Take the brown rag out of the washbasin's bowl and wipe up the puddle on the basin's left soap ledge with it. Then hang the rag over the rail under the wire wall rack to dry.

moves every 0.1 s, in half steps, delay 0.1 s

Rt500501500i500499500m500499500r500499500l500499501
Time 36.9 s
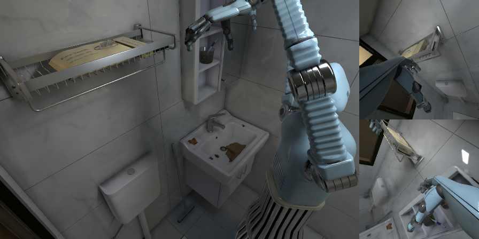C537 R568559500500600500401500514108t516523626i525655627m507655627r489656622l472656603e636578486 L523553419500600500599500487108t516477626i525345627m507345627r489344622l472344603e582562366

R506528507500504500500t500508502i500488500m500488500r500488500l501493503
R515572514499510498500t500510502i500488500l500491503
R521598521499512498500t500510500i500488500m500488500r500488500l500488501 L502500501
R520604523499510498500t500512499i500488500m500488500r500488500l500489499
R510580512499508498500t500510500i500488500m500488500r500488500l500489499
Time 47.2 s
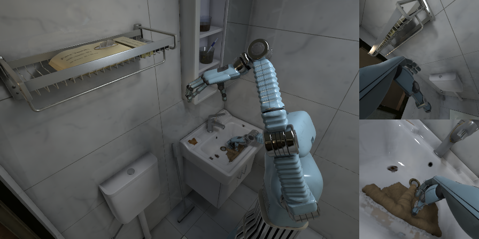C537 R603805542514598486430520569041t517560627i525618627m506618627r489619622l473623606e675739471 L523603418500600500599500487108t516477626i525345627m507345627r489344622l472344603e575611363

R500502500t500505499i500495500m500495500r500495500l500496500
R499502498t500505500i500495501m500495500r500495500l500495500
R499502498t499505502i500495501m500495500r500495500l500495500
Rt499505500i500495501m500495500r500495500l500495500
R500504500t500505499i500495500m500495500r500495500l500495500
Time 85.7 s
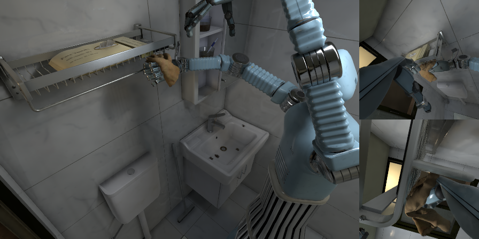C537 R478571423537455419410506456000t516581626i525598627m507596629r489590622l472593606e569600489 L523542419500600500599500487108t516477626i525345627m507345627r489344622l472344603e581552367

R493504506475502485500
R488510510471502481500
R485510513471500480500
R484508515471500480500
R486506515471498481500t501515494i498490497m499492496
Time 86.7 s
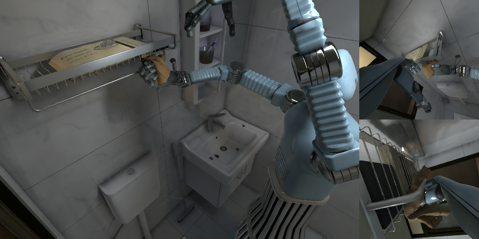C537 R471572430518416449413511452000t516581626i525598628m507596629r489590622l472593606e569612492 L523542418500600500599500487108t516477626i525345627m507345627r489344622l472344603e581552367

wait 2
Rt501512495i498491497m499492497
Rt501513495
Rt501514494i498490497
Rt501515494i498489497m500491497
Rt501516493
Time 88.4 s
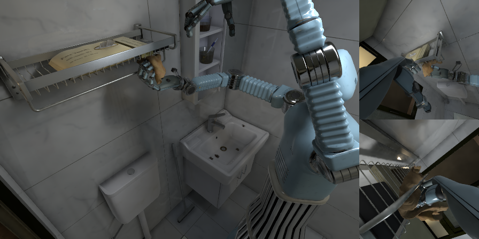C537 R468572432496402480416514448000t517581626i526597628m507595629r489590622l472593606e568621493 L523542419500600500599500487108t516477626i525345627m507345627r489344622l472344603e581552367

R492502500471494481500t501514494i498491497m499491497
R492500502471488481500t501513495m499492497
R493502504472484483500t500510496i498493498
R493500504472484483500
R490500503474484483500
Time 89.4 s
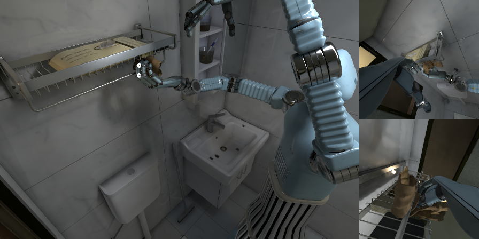C537 R462573435460413528433507426000t516580626i525597628m507595629r489590622l472593606e566626492 L523542419500600500599500487108t516477626i525345627m507345627r489344622l472344603e581552367

R500502500482500480500t501512495i499492497
R500502500491500490500t501511496i499493498
hold
hold
hold
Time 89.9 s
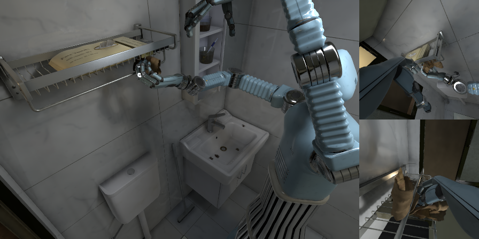C537 R462574436450422537434507425000t516580626i526597628m507595629r489590622l472593606e567619492 L523542419500600500599500487108t516477626i525345627m507345627r489344622l472344603e581552367

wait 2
R500500500
hold
R503506497t500506498i499497498m499497498r500504501l500504501
R508514493t500493501i500509499m500510499r500512501l499512502
R507512494t500482502i500518499m500520499r500525500l498522501
R503504497t500478501i499520499m499517499r500520500l500518500
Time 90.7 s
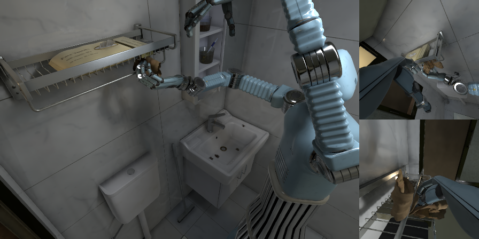C537 R462576435450422537434507425002t516580626i526599628m507598628r489596623l472599607e568620493 L523542419500600500599500487108t516477626i525345627m507345627r489344622l472344603e581552367

R501500498t500485500m499514499r500512500l501514499
Rr500508499l502509498
Rt500497498i500502500
Rt500497498
Rt500501498l500501500
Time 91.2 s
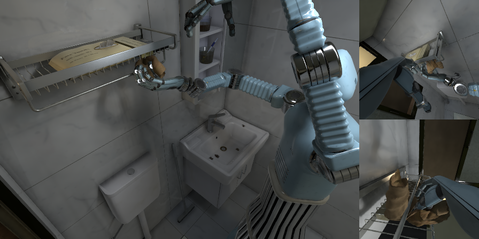C537 R463576435450421537434507425046t516557629i525619627m506619627r489620622l472622606e568620493 L523542419500600500599500487108t516477626i525345627m507345627r489344622l472344603e581552367

hold
R501498498t500502500
hold
Rt500499500
hold
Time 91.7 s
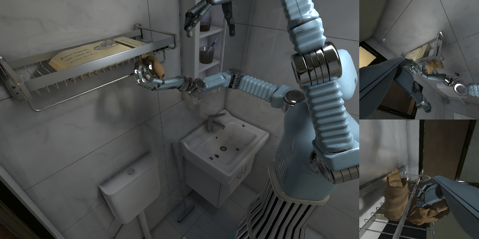C537 R463576435450422537434507425044t516559627i525620627m506619627r489621622l472623606e568620493 L523542419500600500599500487108t516477626i525345627m507345627r489344622l472344603e581552367

hold
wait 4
R503506497494500493500
R505514494488500489500
R507514494488500487500
R507516494487500485500
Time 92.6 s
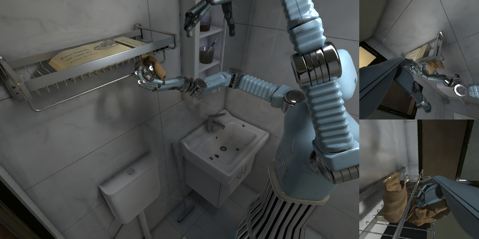C537 R463578434447425540434506425045t516558627i525620627m506619627r489621622l472623606e568619493 L523542419500600500599500487108t516477626i525345627m507345627r489344622l472344603e581552367

R507514494487498485500
R505514496488498487500
R501516498488500489500
R499516498488502489500
R500516500488500489500
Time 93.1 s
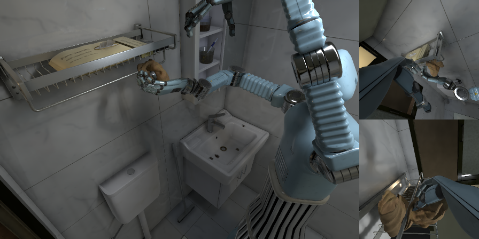C537 R464583434438438548435506424045t516558627i525620627m506619627r489621622l472623606e568617493 L523542419500600500599500487108t516477626i525345627m507345627r489344622l472344603e581552367

R500514500491500490500
R499508502494500495500
hold
hold
hold
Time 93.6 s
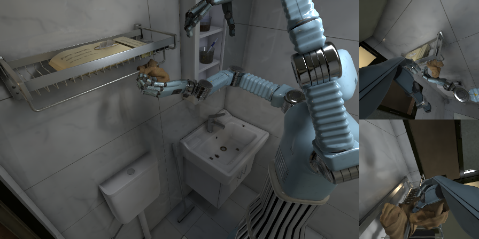C537 R463586434434446552435505424045t516558627i525620627m506619627r489621622l472623606e568617493 L523542419500600500599500487108t516477626i525345627m507345627r489344622l472344603e581552367

hold
hold
hold
hold
Rt500505499i500495500m500495500r500495500l500495500
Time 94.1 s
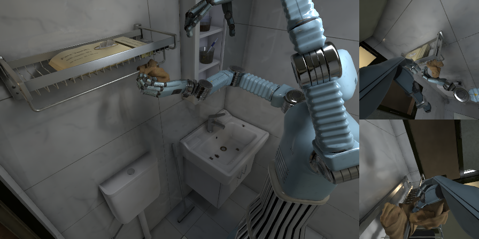C537 R463586434434446552435505424045t516558627i525620627m506619627r489621622l472623606e568617493 L523542419500600500599500487108t516477626i525345627m507345627r489344622l472344603e581552367

hold
Rt500505499i500495500m500495500r500495500l500495500
Rt500505499i500495500m500495500r500495500l500495500
Rt500505502i500495500m500495500r500495500l500495500
Rt500505500i500495500m500495500r500495500l500495500
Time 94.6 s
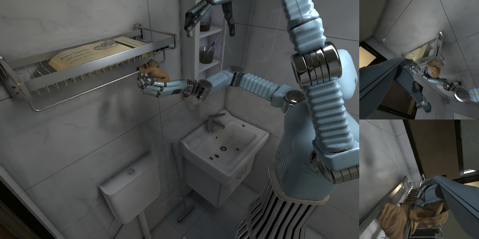C537 R463586434434446552435505424030t516566626i525613627m506613627r489614622l472616606e568617493 L523542419500600500599500487108t516477626i525345627m507345627r489344622l472344603e581552367

Rt500506499i500495500m500495500r500495500l500495500
Ri500495500m500495500r500495500l500495500
Ri500495500m500495500r500495500l500495500
Ri500495500m500495500r500495500l500495500
Ri500495500m500495500r500495500l500495500
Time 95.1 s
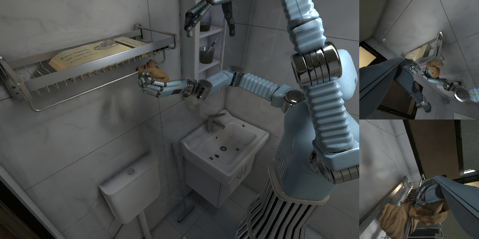C537 R463586434434446552435505424015t516574626i525605627m506605627r489606622l472608606e568617493 L523542419500600500599500487108t516477626i525345627m507345627r489344622l472344603e581552367

Ri500495500m500495500r500495500l500495500
Rt500504500i500495500m500495500r500495500l500495500
Ri500495500m500495500r500495500l500495500
Rt500504500i500495500m500495500r500495500l500495500
Rt500500499i500495500m500495500r500495500l501494500
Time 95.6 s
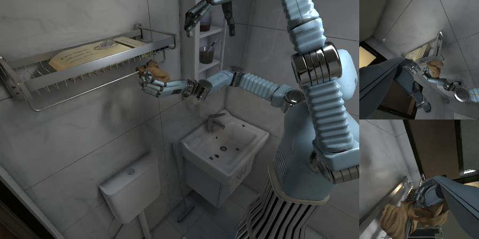C537 R463586434434446552435505424007t516575627i525599627m506598627r489599622l472601606e568617493 L523542419500600500599500487108t516477626i525345627m507345627r489344622l472344603e581552367

Ri500494500m500495500r500495500l501495500
Ri500494500m500494499r500495500
Rt500496501i499495499m500494499
Rt500504500i498495498m500497498
Rt501511496i497492496m500496497
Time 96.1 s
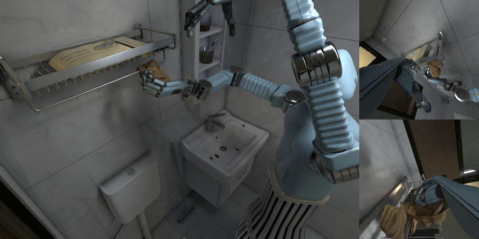C537 R463586434434446552435505424004t516573627i526593628m506594629r489591622l473593606e568617493 L523542419500600500599500487108t516477626i525345627m507345627r489344622l472344603e581552367

Rt501517493i497490496m500495497
hold
Rm499494497
hold
Rt501514496
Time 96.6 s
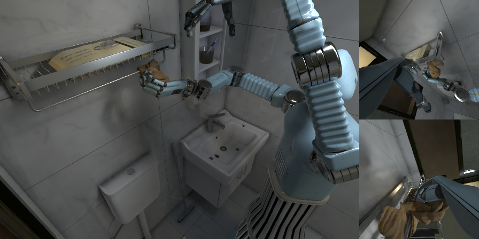C537 R463586434434446552436505424002t516574625i524592627m507594628r489590622l473593606e568617493 L523542419500600500599500487108t516477626i525345627m507345627r489344622l472344603e581552367

hold
hold
R504490499504496501500
R504482499508492500500
R504480499511490501500
R504478499511490501500
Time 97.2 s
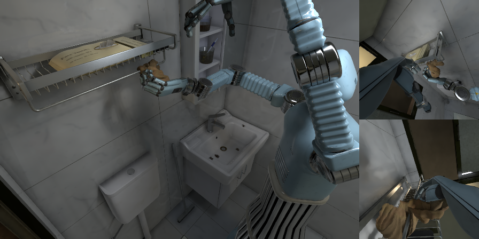C537 R464584434433444548438507422002t516574625i524592627m506594627r489590622l473593606e570615494 L523542419500600500599500487108t516477626i525345627m507345627r489344622l472344603e581552367

R501480502513490500500
R497480503513490502500
R493480506513490502500
R493482506515490502500
R493484506515492502500
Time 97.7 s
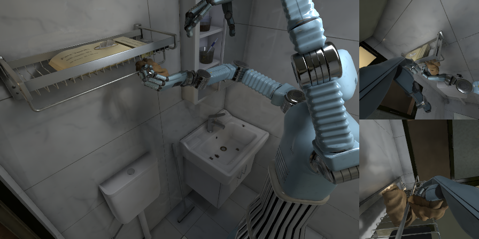C537 R463579433429438534446516418002t516575625i524592628m506594628r489590622l473593606e573611496 L523542419500600500599500487108t516477626i525345627m507345627r489344622l472344603e581552367

R491482505513492502500
R489484505513492502500
R487486506514492504500
R487486506516492504500
R487488506513494502500
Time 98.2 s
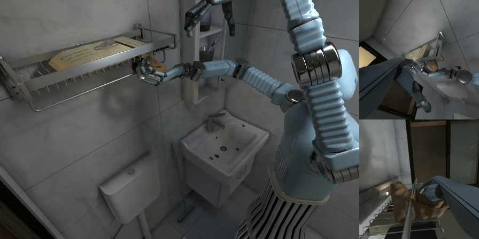C537 R460574435429432519452526416002t516575625i524592628m506594628r489590622l473593606e573608496 L523542419500600500599500487108t516477626i525345627m507345627r489344622l472344603e581552367

R492492502507496502500
hold
hold
hold
hold
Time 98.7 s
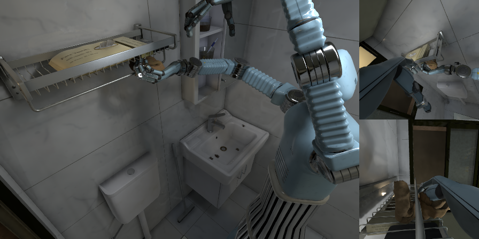C537 R458572435429430512455531417002t516575624i524592628m506594628r489590622l473593606e573607495 L523542419500600500599500487108t516477626i525345627m507345627r489344622l472344603e581552367

hold
hold
hold
hold
hold
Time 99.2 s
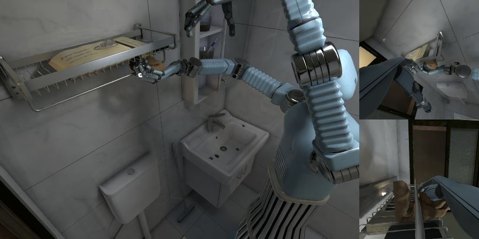C537 R458572435429430513454531417002t516575624i524592628m506594628r489590622l473593606e573607495 L523542419500600500599500487108t516477626i525345627m507345627r489344622l472344603e581552367

hold
hold
hold
hold
hold
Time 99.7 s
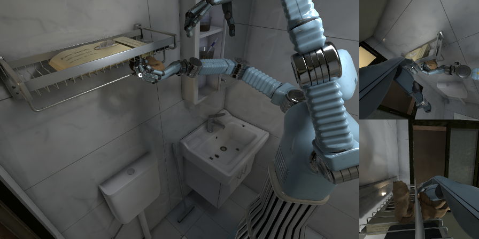C537 R458572435429430513454531417002t516575624i524592628m506594628r489590622l473593606e573607495 L523542419500600500599500487108t516477626i525345627m507345627r489344622l472344603e581552367

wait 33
Rt501509499i499492497m500496498r499503500l499502500
R499500498t500501502i501505499m500507499r499511501l499511502
R499500496t500490503i501518500m500517499r500521501l500517501
R498500494t500486501i500518500l500521500
R498500494t500485501i499519500m500515500r501512500l500516499
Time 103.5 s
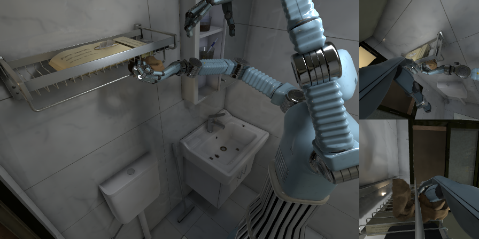C537 R458573435430430513454531417019t516570627i525604628m507607627r488606624l472608608e572607494 L523542419500600500599500487108t516477626i525345627m507345627r489344622l472344603e581552367

R498502494t500494500i500510500r500509499l500510498
R498502494
R498502494t500500497m500501500
R498500494t500501499
R498500494
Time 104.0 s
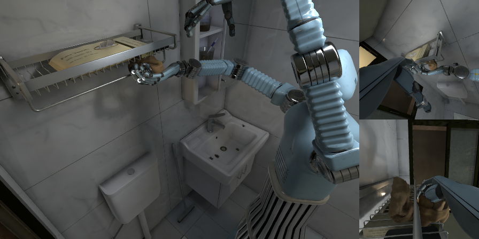C537 R457573433430430513454531417040t516561627i525617628m507617627r489618623l472621606e571607494 L523542419500600500599500487108t516477626i525345627m507345627r489344622l472344603e581552367

hold
hold
hold
hold
hold
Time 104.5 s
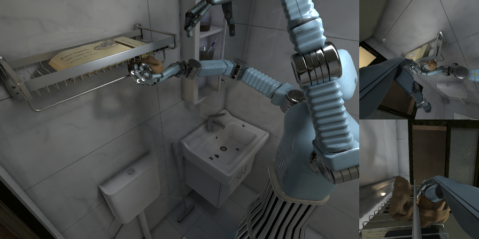C537 R457573433430430513454531417040t516561627i525617628m507617627r489618623l472621606e571607493 L523542419500600500599500487108t516477626i525345627m507345627r489344622l472344603e581552367

hold
hold
hold
hold
hold
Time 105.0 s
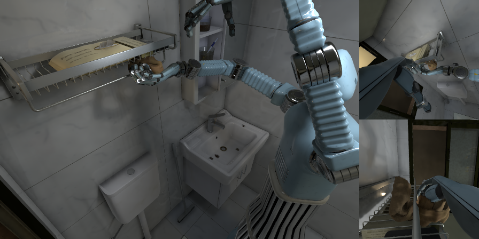C537 R457573433430430513454531417040t516561627i525617628m507617627r489618623l472621606e571607493 L523542419500600500599500487108t516477626i525345627m507345627r489344622l472344603e581552367

hold
hold
hold
hold
R502500499495498491500
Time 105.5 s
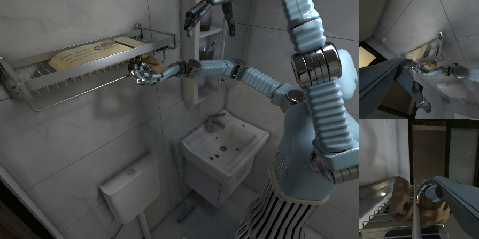C537 R457573433430430513454531417040t516561627i525617628m507617627r489618623l472621606e571607493 L523542419500600500599500487108t516477626i525345627m507345627r489344622l472344603e581552367

R502500499488496483500
R502498499486496481500
R502498499488496481500
R502500499488494481500
R502500499486496481500
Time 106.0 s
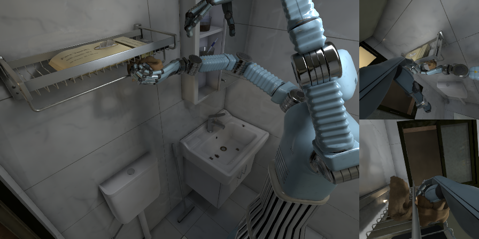C537 R457574433419444516462529412040t516561627i525617628m507617627r489618623l472621606e573600493 L523542419500600500599500487108t516477626i525345627m507345627r489344622l472344603e581552367

R503504495488498481500
R506504492490498482500
R509506489491498484500
R509508489492500486500
R507508489495500491500
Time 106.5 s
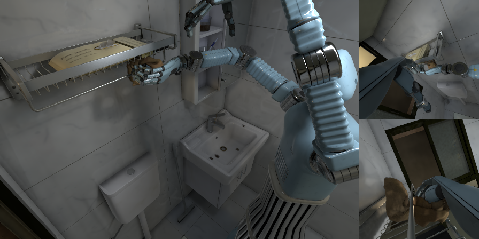C537 R458576431411460520469525408040t516561627i525617628m507617627r489618623l472621606e576591491 L523542419500600500599500487108t516477626i525345627m507345627r489344622l472344603e581552367

R505506490
R505508490499500498500
R507508489
R507506489
R507508489
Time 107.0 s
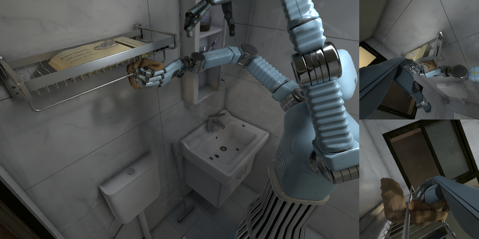C537 R459579429409463521469524408040t516561627i525617628m507617627r489618623l472621606e577589491 L523542419500600500599500487108t516477626i525345627m507345627r489344622l472344603e581552367

hold
hold
hold
hold
hold
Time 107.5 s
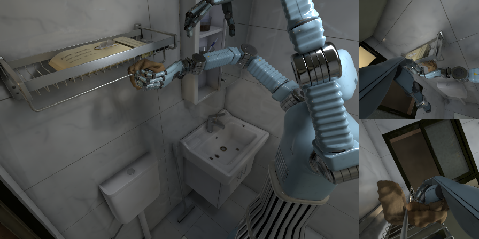C537 R460579428409463520469524408040t516561627i525617628m507617627r489618623l472621606e577590491 L523542419500600500599500487108t516477626i525345627m507345627r489344622l472344603e581552367

hold
hold
hold
hold
R501500498
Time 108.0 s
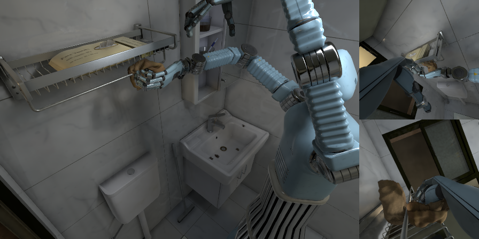C537 R460579428409463520469524408040t516561627i525617628m507617627r489618623l472621606e577590491 L523542419500600500599500487108t516477626i525345627m507345627r489344622l472344603e581552367

hold
hold
hold
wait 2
R501506498501502502500
R502512493501504504500
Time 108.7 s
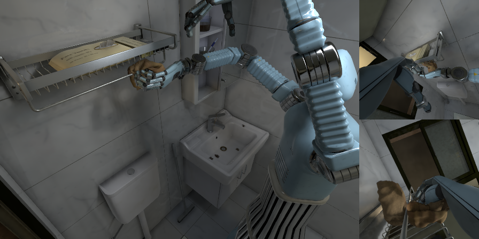C537 R460580428409463520469524408040t516561627i525617628m507617627r489618623l472621606e577590491 L523542419500600500599500487108t516477626i525345627m507345627r489344622l472344603e581552367

R503516491499504504500
R502514493499504504500
R503516495502504506500
R501516496502504506500
R499516496500502506500
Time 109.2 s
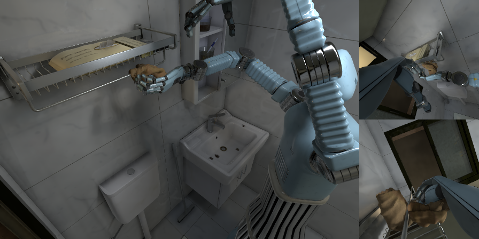C537 R461583426412459524465523409040t516561627i525617628m507617627r489618623l472621606e575595492 L523542419500600500599500487108t516477626i525345627m507345627r489344622l472344603e581552367

R499516498500502506500
R499516498502502506500
R499516498502502506500
R499516498502504506500
R499516498502504506500
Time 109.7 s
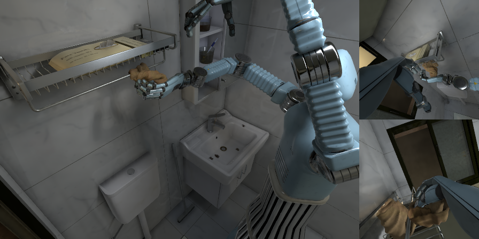C537 R460588426415454526461522410040t516561627i525617628m507617627r489618623l472621606e573602493 L523542419500600500599500487108t516477626i525345627m507345627r489344622l472344603e581552367

R497516497502502506500
R499514496502502506500
R500510500
hold
hold
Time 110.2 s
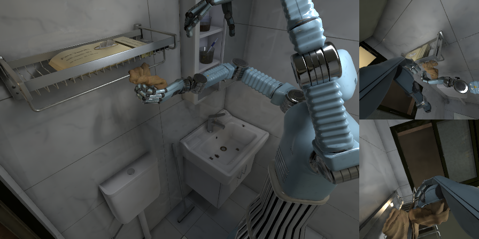C537 R460592426418450527458521412040t516561627i525617628m507617627r489618623l472621606e571608494 L523542419500600500599500487108t516477626i525345627m507345627r489344622l472344603e581552367

hold
hold
hold
hold
R500504500499502502500
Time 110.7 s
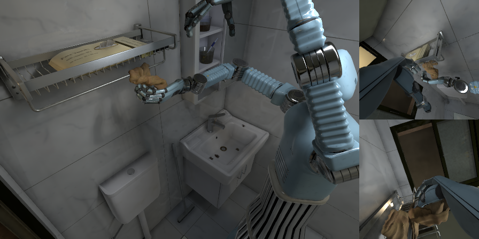C537 R460592426418450527458521412040t516561627i525617628m507617627r489618623l472621606e571608494 L523542419500600500599500487108t516477626i525345627m507345627r489344622l472344603e581552367

R498508501499504504500
R498512499
R498512499501502504500
R498512501499504504500
R498512501499504504500
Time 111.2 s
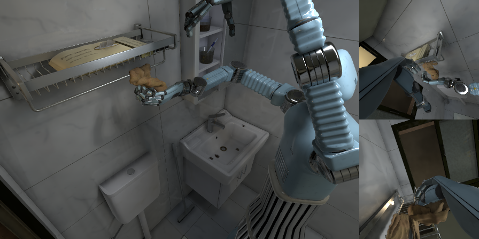C537 R459594426420448529455520413040t516561627i525617628m507617627r489618623l472621606e570612494 L523542419500600500599500487108t516477626i525345627m507345627r489344622l472344603e581552367

R498512499
R498512499501502502500
R500506500501502502500
hold
hold
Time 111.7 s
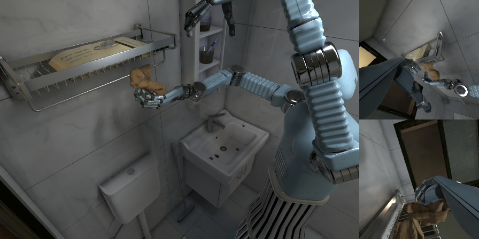C537 R459597426422446531453518414040t516561627i525617628m507617627r489618623l472621606e569616493 L523542419500600500599500487108t516477626i525345627m507345627r489344622l472344603e581552367

hold
R502492499499498498500
R504484499499496496500
R504482501498496494500
R504482501500496494500
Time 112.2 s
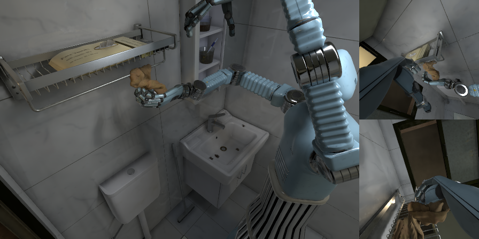C537 R459595426421447530454519413040t516561627i525617628m507617627r489618623l472621606e569614494 L523542419500600500599500487108t516477626i525345627m507345627r489344622l472344603e581552367

R504482499500496494500
R504482499500494494500
R504484499500494494500
R504482501498496494500
R504480501498498494500
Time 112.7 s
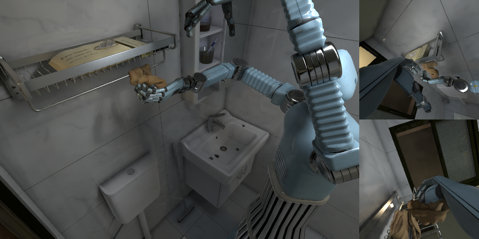C537 R460591426417452526460521411040t516561627i525617628m507617627r489618623l472621606e572607494 L523542419500600500599500487108t516477626i525345627m507345627r489344622l472344603e581552367

R504482499500496494500
R502482499500496494500
R502484499498498494500
R502490499499498496500
R502496499
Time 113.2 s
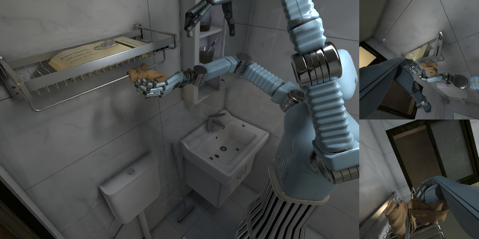C537 R460586426413457524463522410040t516561627i525617628m507617627r489618623l472621606e574600493 L523542419500600500599500487108t516477626i525345627m507345627r489344622l472344603e581552367

hold
hold
hold
hold
hold
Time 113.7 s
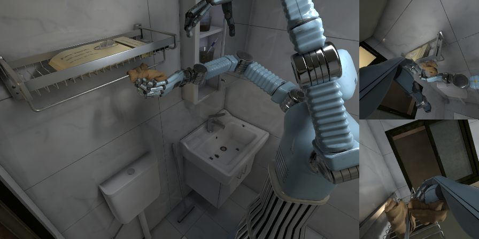C537 R461586426413457524464523409040t516561627i525617628m507617627r489618623l472621606e574599493 L523542419500600500599500487108t516477626i525345627m507345627r489344622l472344603e581552367

hold
R502494499499500498500 L494524487515498493500t500493500i500507500m500507500r500507500l500504503
R502486501499498496500 L490548474527496486500t500491502i500512500m500512500r500512500l500509503
R499484496501496496500 L485558458532496482500t500489501i500512500m500512500r500512500l500510502
R499484496501496496500 L486558460535498483500t500489500i500512500m500512500r500512500l500511499
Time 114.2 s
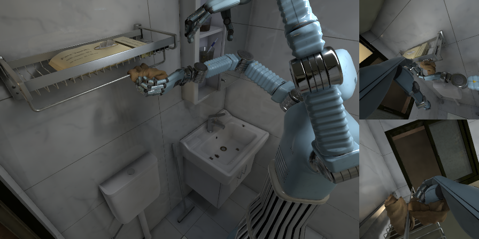C537 R461585427412459524465522409040t516561627i525617628m507617627r489618623l472621606e575597493 L522547417504599510599497488102t516471627i525352627m506352627r489352622l472350607e575552355

R501484504498498494500 L488558468535498483500t500489500i500511500m500511500r500511500l500510499
R500484508 L489558472532496482500i500505500m500505500r500505500l500504499
R498484507497498497500 L491558471532496482500t500495498i500504500m500504500r500504500l500503500
R497486505496498495500 L490558467532496482500t500495499i500502500r500502500
R497488503498498494500 L488558466532496482500
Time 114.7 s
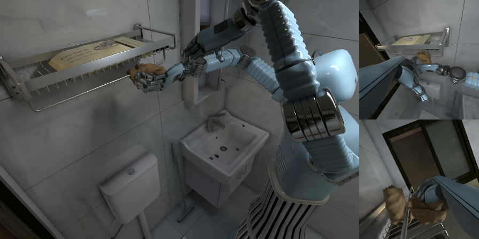C537 R460581427410462522468523408040t516561627i525617628m507617627r489618623l472621606e576592491 L519563410518589541598485488076t516458628i525366627m506366627r489365622l472363606e562563327

R497486505499500496500 L489558470533498484500t500499500i500502500m500501500
R499492504 L490558474533498484500t500498500i500503500m500502500
R501496502498500499500 L489560476530496483500t500500499i500501500m500501500
L487560479530496483500t500499500i500499500m500499500
R500500500500500500500 L486558481533496484500i500498500m500499500
